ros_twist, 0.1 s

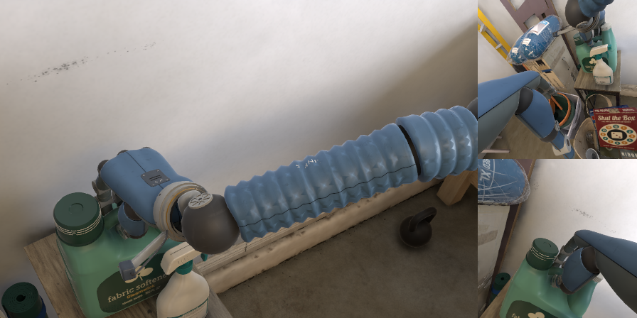R 988 -64 895, 29 -15 -94, 65 -70 31, 12, tips 26 53 198, 38 96 200, 7 85 199, -22 86 193. L 648 278 945, 0 0 -100, -100 0 0, 154, tips 26 17 196, 37 -167 198, 7 -168 200, -22 -169 194. Camera 726 486 1749, 6 -65 -75, -98 -19 8

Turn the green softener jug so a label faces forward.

right_twist: {linear: {x: -0.001, y: -0.001, z: 0.010}, angular: {x: 0.00, y: 0.00, z: 0.00}}
right_gripper: {position: 0.027}
right_thumb: {thumb_x: -0.001, thumb_y: -0.076, thumb_z: 0.005}
right_index: {index_x: -0.001, index_y: 0.060, index_z: 0.003}
right_middle: {middle_x: 0.000, middle_y: 0.094, middle_z: 0.009}
right_ring: {ring_x: 0.000, ring_y: 0.093, ring_z: 0.000}
left_twist: {linear: {x: 0.000, y: 0.000, z: 0.000}, angular: {x: 0.00, y: 0.00, z: 0.00}}
left_gripper: {position: 0.154}
left_thumb: {thumb_x: 0.000, thumb_y: 0.000, thumb_z: 0.000}
left_index: {index_x: 0.000, index_y: 0.000, index_z: 0.000}
left_middle: {middle_x: 0.000, middle_y: 0.000, middle_z: 0.000}
left_ring: {ring_x: 0.000, ring_y: 0.000, ring_z: 0.000}
